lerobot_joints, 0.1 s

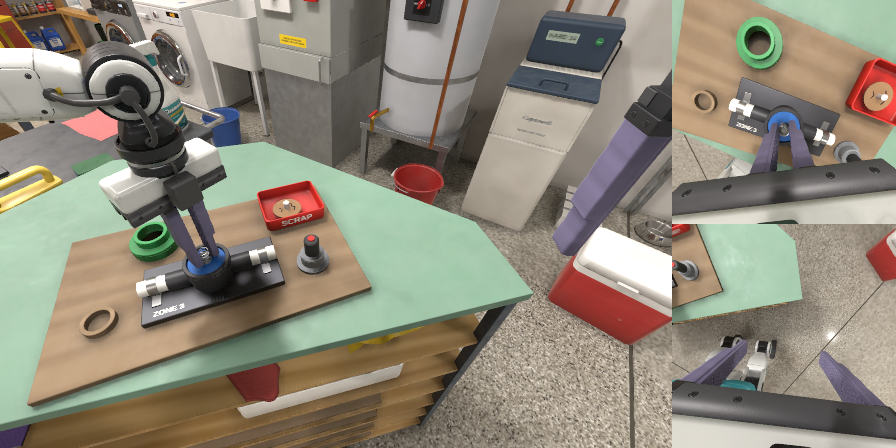R joints -19 132 42 114 132 -88 46, 356 -259 251, 0 0 -100, 0 -100 0, 128. L joints 112 48 -113 105 -77 81 107, 452 235 82, 0 0 -100, 81 -58 0, 18. Torso joints 364. Base. Camera 151 6 456, 71 5 -70, 7 -100 0
{"right_j1.pos": -19.2, "right_j2.pos": 131.8, "right_j3.pos": 42.5, "right_j4.pos": 113.8, "right_j5.pos": 132.1, "right_j6.pos": -87.6, "right_j7.pos": 45.6, "right_grip.pos": 100, "left_j1.pos": 112.0, "left_j2.pos": 48.3, "left_j3.pos": -112.5, "left_j4.pos": 105.0, "left_j5.pos": -77.5, "left_j6.pos": 80.8, "left_j7.pos": 107.4, "left_grip.pos": 14, "t1.pos": 363.9, "forward.pos": 0.0, "left.pos": 0.0, "turn_left.pos": 0.0}

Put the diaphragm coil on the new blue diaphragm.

{"right_j1.pos": -19.2, "right_j2.pos": 131.8, "right_j3.pos": 42.5, "right_j4.pos": 113.8, "right_j5.pos": 132.1, "right_j6.pos": -87.6, "right_j7.pos": 45.6, "right_grip.pos": 100, "left_j1.pos": 111.9, "left_j2.pos": 48.2, "left_j3.pos": -112.5, "left_j4.pos": 105.0, "left_j5.pos": -77.5, "left_j6.pos": 80.8, "left_j7.pos": 107.4, "left_grip.pos": 22, "t1.pos": 363.8, "forward.pos": -0.2, "left.pos": 0.0, "turn_left.pos": 0.0}
